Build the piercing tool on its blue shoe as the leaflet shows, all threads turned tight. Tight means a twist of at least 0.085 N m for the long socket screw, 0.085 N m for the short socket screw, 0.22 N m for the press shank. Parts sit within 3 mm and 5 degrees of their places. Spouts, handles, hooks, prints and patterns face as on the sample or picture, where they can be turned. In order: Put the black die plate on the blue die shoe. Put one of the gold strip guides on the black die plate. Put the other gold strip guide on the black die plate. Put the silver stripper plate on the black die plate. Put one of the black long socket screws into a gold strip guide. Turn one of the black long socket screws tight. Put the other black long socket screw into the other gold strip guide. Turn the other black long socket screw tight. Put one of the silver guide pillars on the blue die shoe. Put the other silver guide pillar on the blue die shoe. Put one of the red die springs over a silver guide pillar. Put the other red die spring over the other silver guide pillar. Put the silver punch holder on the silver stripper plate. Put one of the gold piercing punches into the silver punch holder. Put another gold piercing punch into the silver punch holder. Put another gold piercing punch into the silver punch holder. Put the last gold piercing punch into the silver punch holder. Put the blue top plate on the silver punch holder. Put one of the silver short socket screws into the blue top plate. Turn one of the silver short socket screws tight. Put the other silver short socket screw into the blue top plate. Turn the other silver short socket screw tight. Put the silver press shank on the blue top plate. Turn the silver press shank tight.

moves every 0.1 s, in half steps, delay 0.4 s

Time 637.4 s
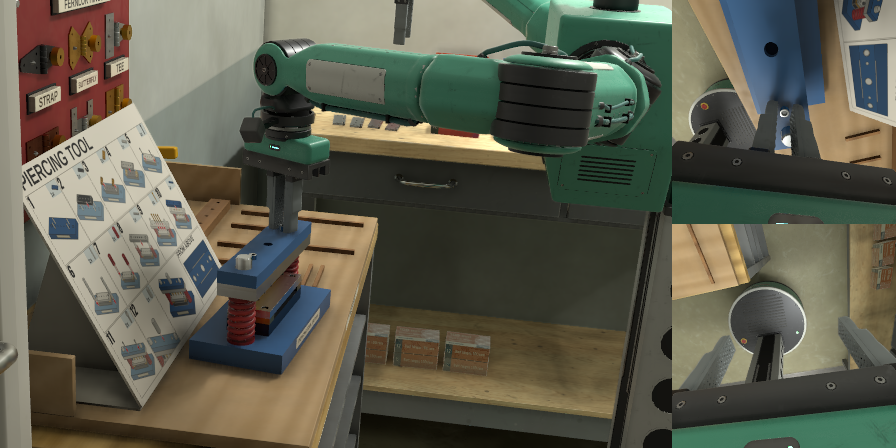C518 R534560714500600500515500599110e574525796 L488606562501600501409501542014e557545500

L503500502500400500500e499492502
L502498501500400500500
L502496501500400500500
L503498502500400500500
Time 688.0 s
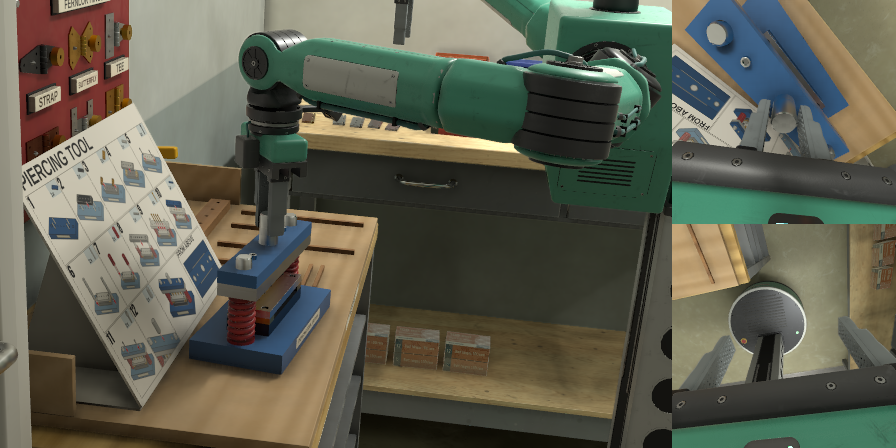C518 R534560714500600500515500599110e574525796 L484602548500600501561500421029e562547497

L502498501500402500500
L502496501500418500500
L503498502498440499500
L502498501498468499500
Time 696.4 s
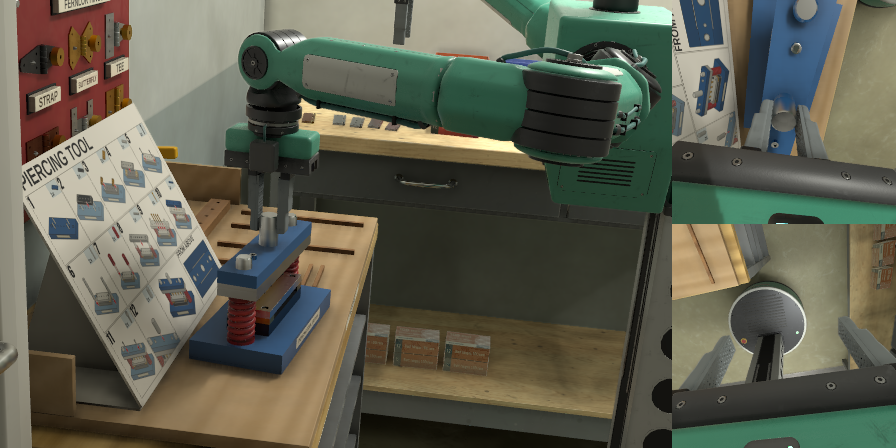C518 R534560714500600500515500599110e574525796 L484602548500600501591500458024e562548497

L503498502502602501500e500496500
L503498502502602501500
L503498502502602501500
L503498502502602501500
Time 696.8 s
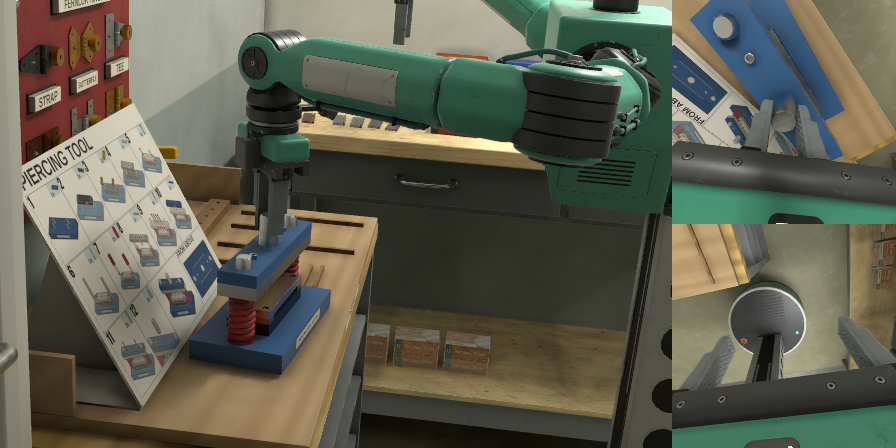C518 R534560714500600500515500599110e574525796 L484602548501600501535500406024e562548497

L503498502502602501500
L503498502502602501500e496498502
L502498501500492500506
hold
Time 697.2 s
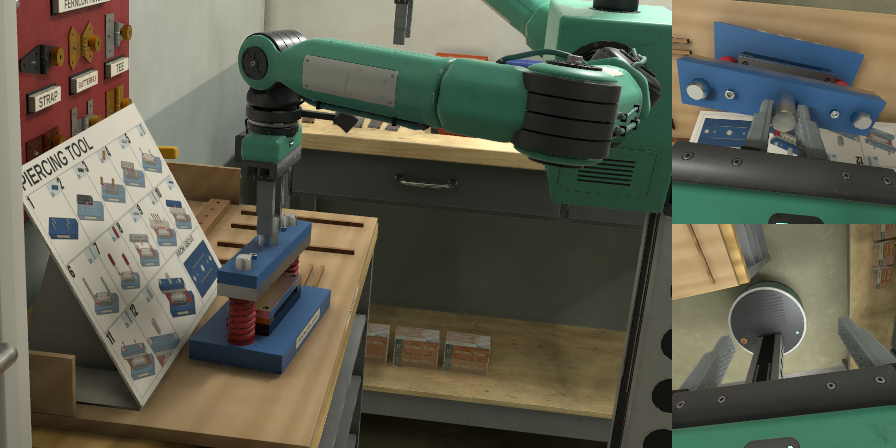C518 R534560714500600500515500599110e574525796 L484602548501600500459501409024e562548497

hold
hold
hold
L503498502500508500500
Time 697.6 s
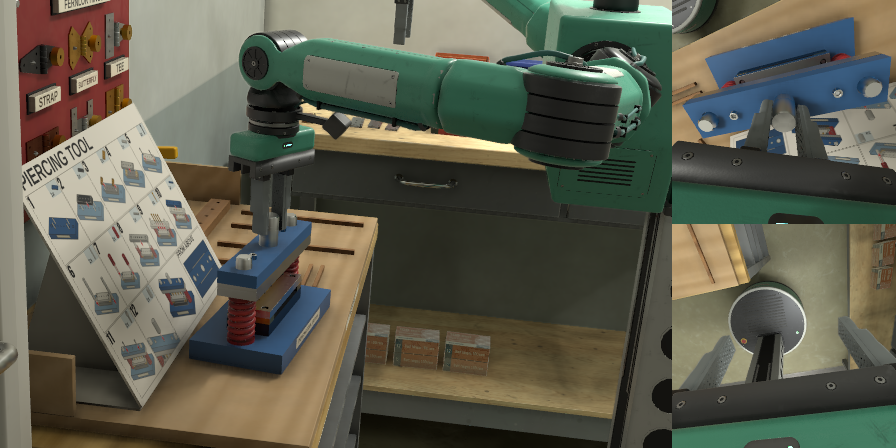C518 R534560714500600500515500599110e574525796 L484602548500600500444500417024e562548497

L503498502500520500500
L503498502500536500500
L503498502500548500500
L503498502500554500500
L503498502500554500500
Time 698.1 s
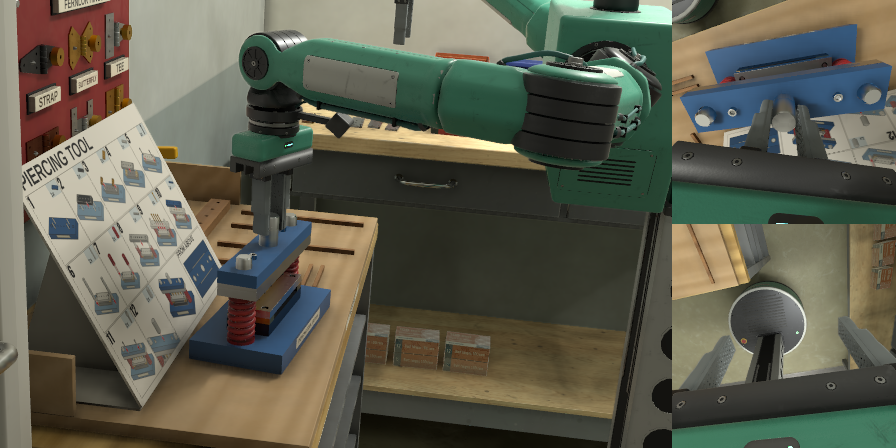C518 R534560714500600500515500599110e574525796 L484602548500600500441500419024e562548497

L503498502501554498500
L503496502501554498500
L502496504502556501500
L503496502502556501500
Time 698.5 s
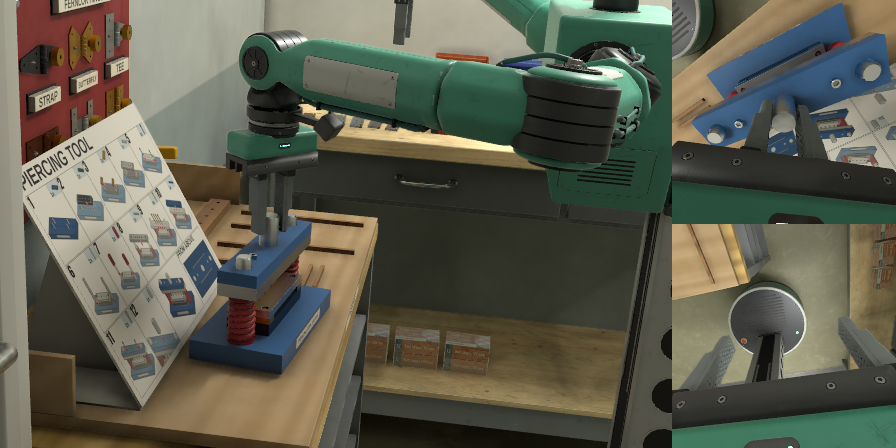C518 R534560714500600500515500599110e574525796 L484602547500600500417500444024e562549497

L504498501501554498500e496494502
L503498502500556500500
L503498502500556500500
L503498502500552500510
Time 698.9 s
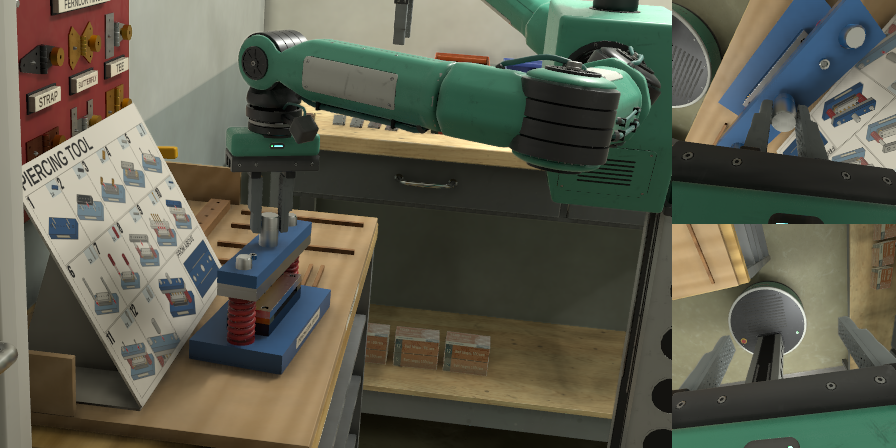C518 R534560714500600500515500599110e574525796 L484602548500600500402500482025e562549497

L503498502500538500505
L503498499500526500500
L503498499500518500500
L502496501500514500500
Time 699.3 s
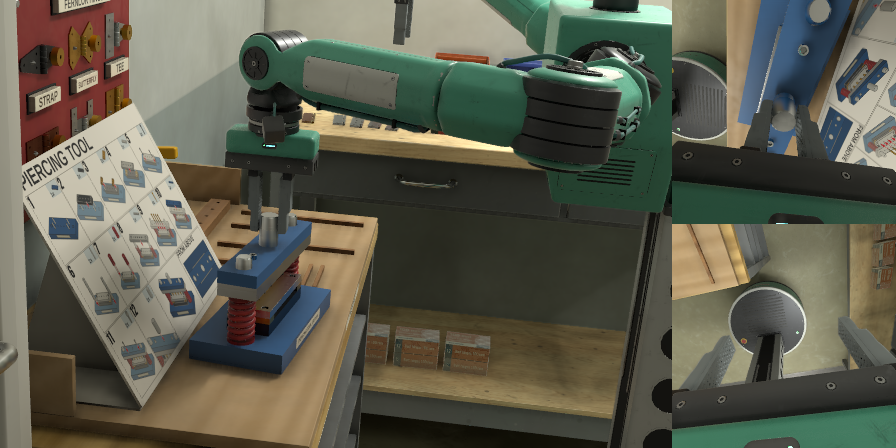C518 R534560714500600500515500599110e574525796 L484602548500600501403500522026e562549497

hold
hold
hold
L502498501500500500491
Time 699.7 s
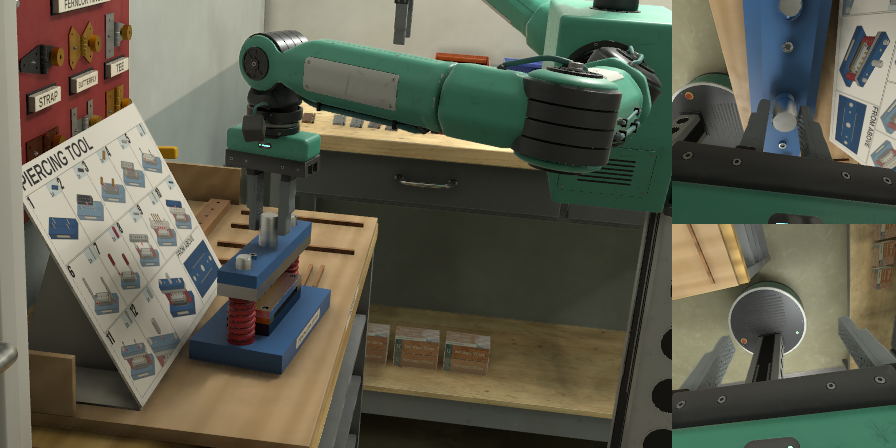C518 R534560714500600500515500599110e574525796 L484602548500600501409500541029e562549497

hold
L502500501
hold
L502500501500502500495
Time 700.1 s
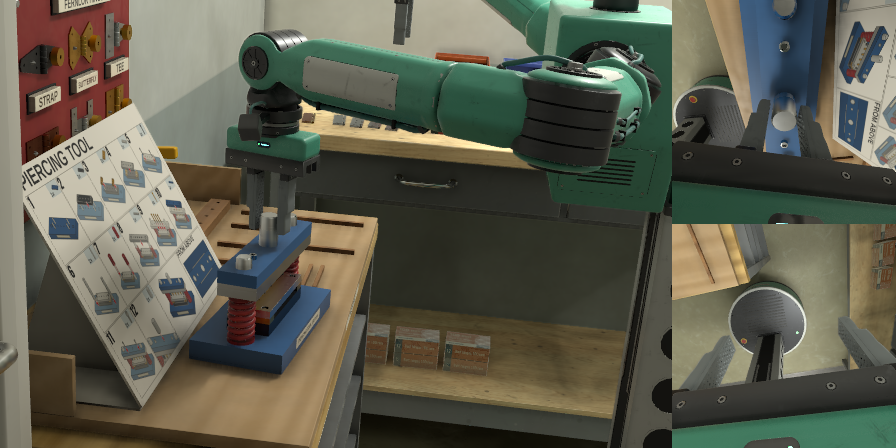C518 R534560714500600500515500599110e574525796 L484602548501600501409500542028e562549497

hold
L502500501500510500500
L502500501500520500500
L502500501500528500500
L502500501500532500500
L502500501500534500500e495490504
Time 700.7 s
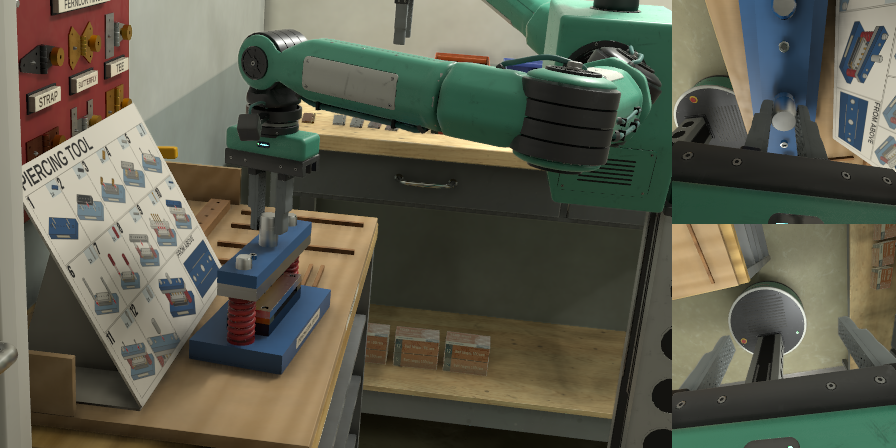C518 R534560714500600500515500599110e574525796 L484602548501600501410500543024e562549497

L502500501500532500500
L502498501499524502500
hold
L502498501500506500500
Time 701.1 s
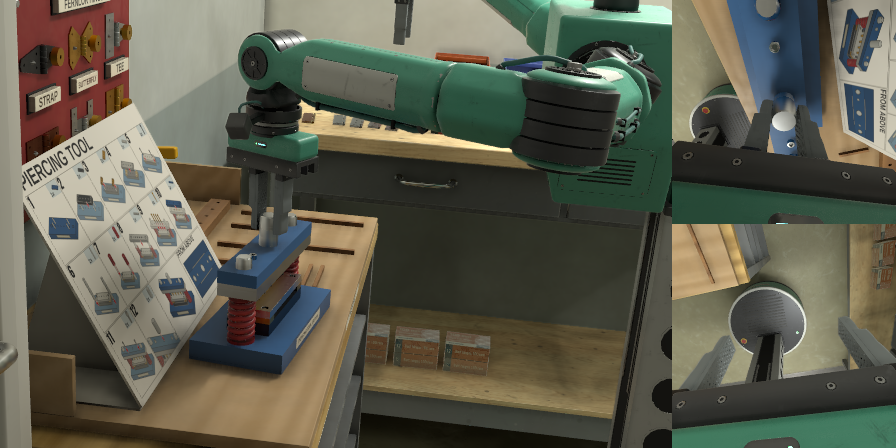C518 R534560714500600500515500599110e574525796 L484602548501600501420500560024e562548497

hold
hold
L502498501500502500510
hold
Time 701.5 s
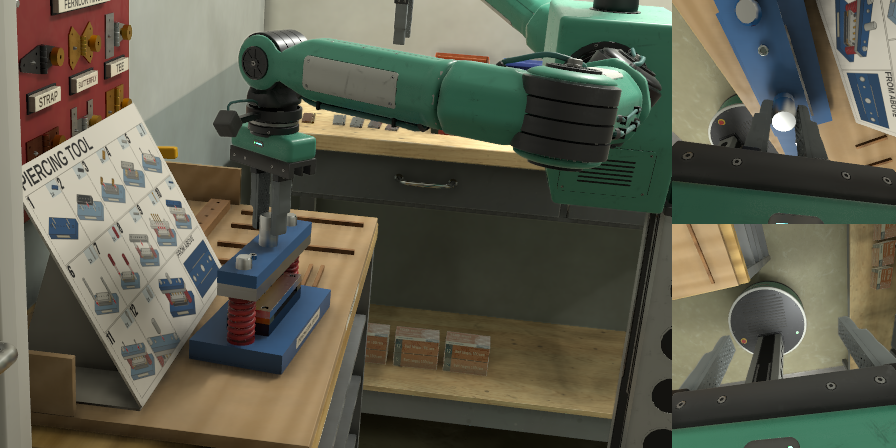C518 R534560714500600500515500599110e574525796 L484602548501600500429500570024e562548497

hold
L503498502
L503494502
L502486501
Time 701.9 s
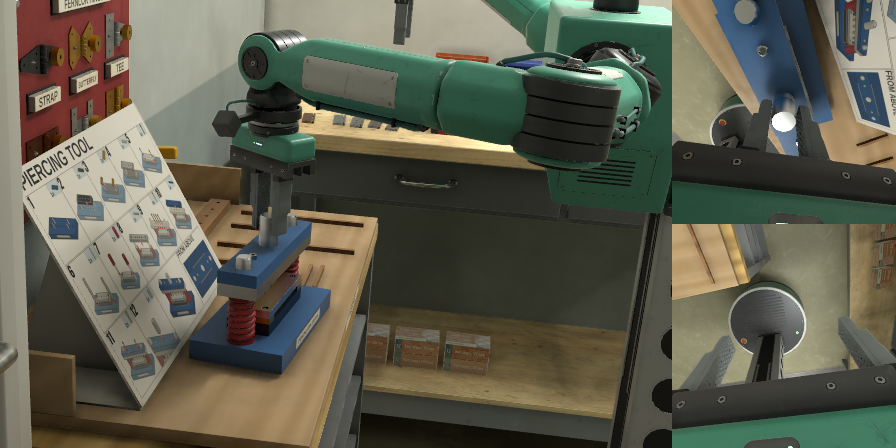C518 R534560714500600500515500599110e574525796 L484602548501600500429500571034e562548497

L502472501
L503458502
L503450495500492500504
L503450485500478500500
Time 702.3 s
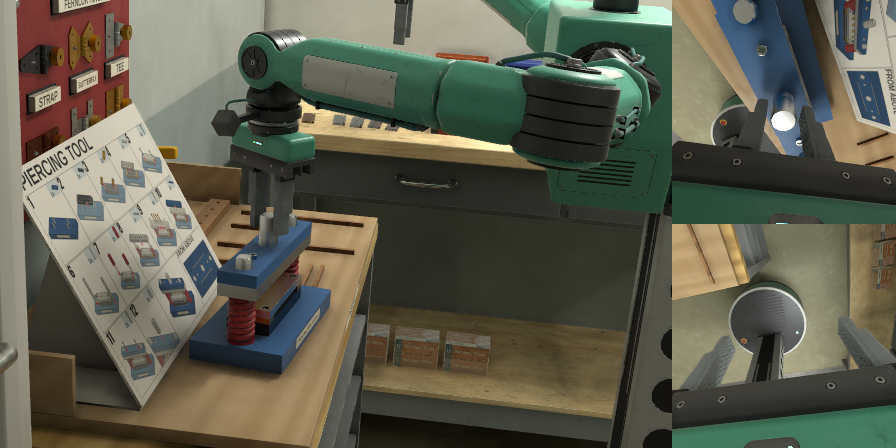C518 R534560714500600500515500599110e574525796 L484601548501600501430500571034e562548497

L501456470500470500514
L501460455500468500500
L503466446500466500513
L503472439498466499500
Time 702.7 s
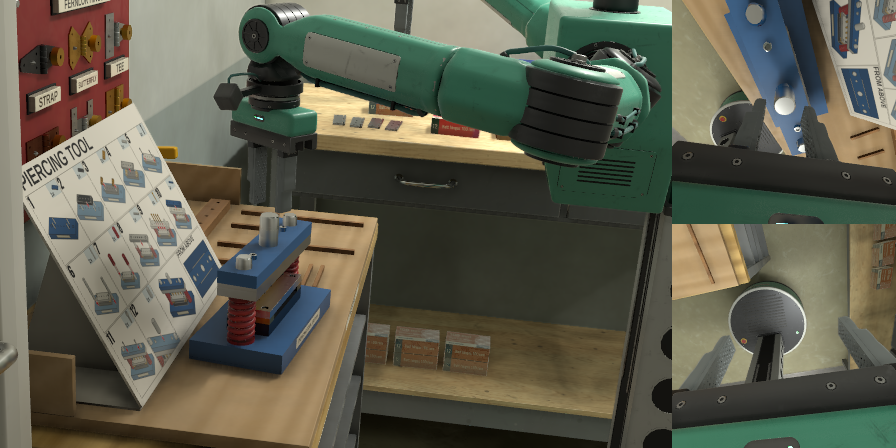C518 R534560714500600500515500599110e574525796 L484591546501600501424500565038e562547497

L502474436497468501505
L501478435499468502500
L501482438500466500500
L502486441500468500500
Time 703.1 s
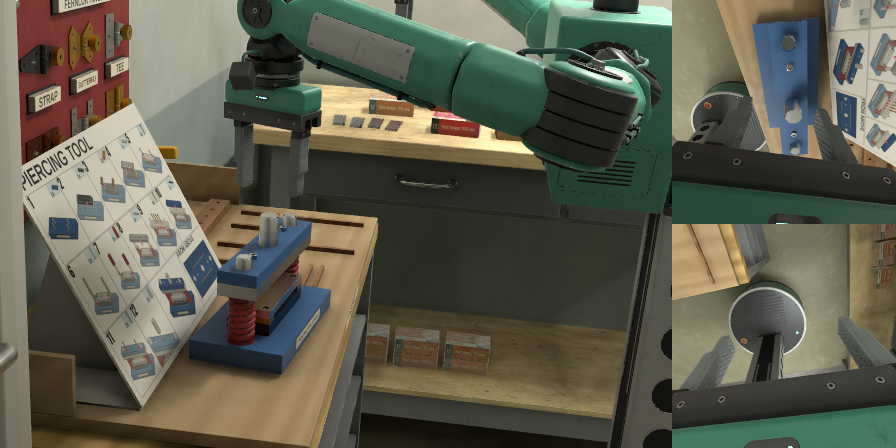C518 R534560714500600500515500599110e574525796 L484584534501600501410501544065e566548496

L502490451499472502500
L502492465498478499500
L503494481498486499500
hold
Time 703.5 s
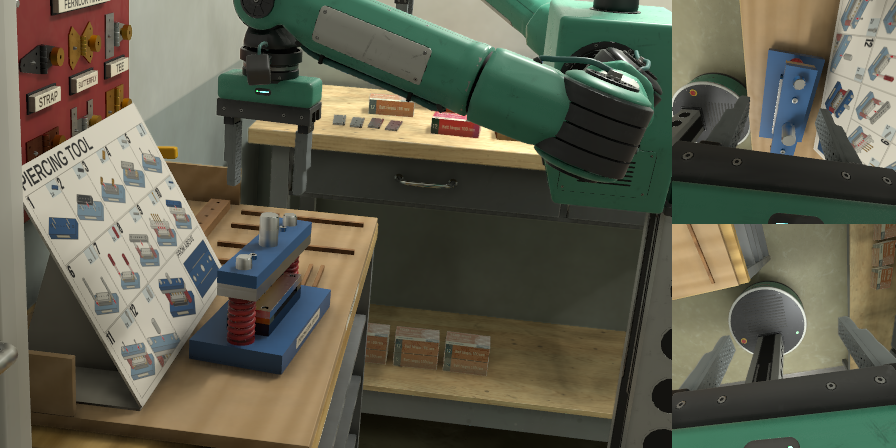C518 R534560714500600500515500599110e574525796 L483580520500600501402500520070e569550494

hold
hold
hold
L502498501
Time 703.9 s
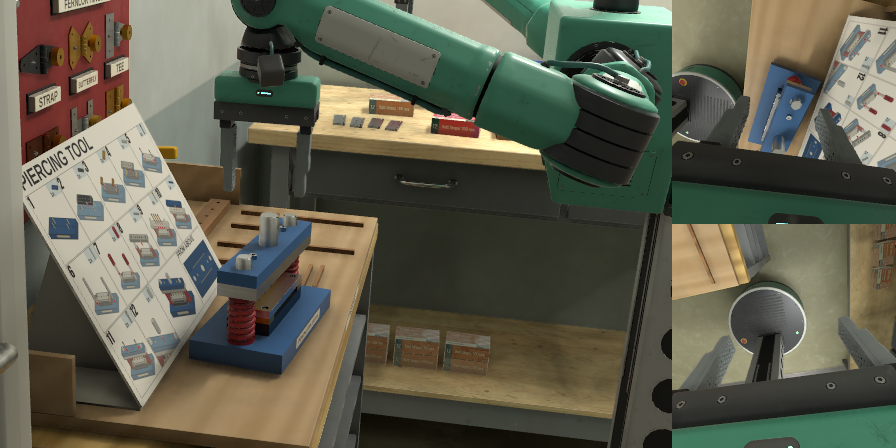C518 R534560714500600500515500599110e574525796 L484580515501600501400501509070e570551494

hold
hold
hold
hold
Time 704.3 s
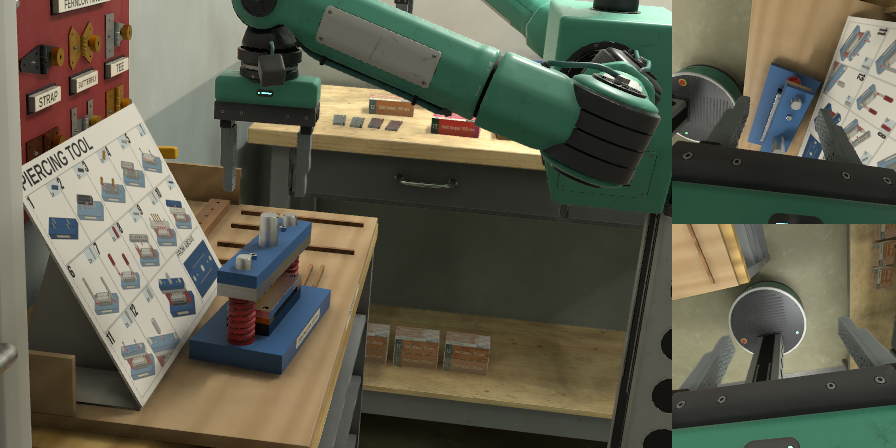C518 R534560714500600500515500599110e574525796 L484580515501600500400501509070e570551494

hold
hold
hold
hold
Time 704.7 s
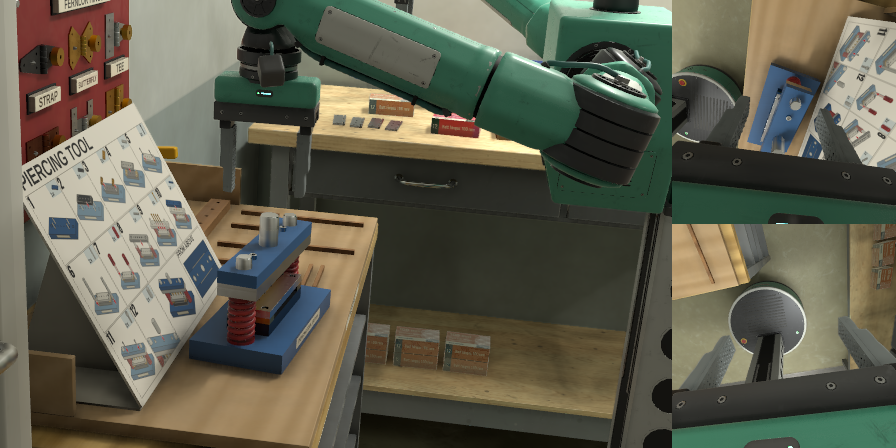C518 R534560714500600500515500599110e574525796 L484580515501600500400501509070e570551494

done
